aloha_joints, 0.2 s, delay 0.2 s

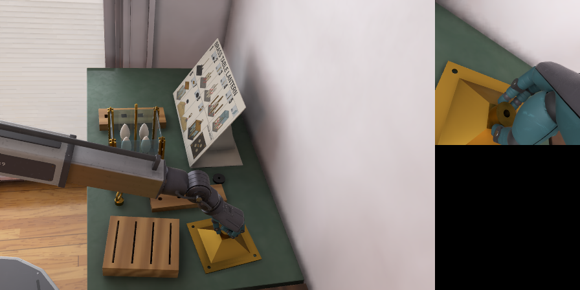R joints 18 76 207 -5 -40 9, 792 -240 836, 0 0 -100, 91 -40 0, 25, tips 15 25 122, 25 65 123, 6 64 123, -8 30 72, -16 31 63. Torso joints 697. Base. Camera 309 -893 1906, 38 64 -67, 91 -39 15
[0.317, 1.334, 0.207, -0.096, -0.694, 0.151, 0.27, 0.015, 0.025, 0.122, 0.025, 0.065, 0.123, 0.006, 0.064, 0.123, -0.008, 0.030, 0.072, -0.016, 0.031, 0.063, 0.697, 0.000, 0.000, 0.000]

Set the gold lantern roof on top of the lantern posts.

[0.295, 1.383, 0.186, -0.118, -0.746, 0.189, 0.10, 0.018, 0.054, 0.111, 0.021, 0.051, 0.119, 0.005, 0.048, 0.117, -0.008, 0.028, 0.066, -0.016, 0.030, 0.058, 0.697, 0.000, 0.000, 0.000]
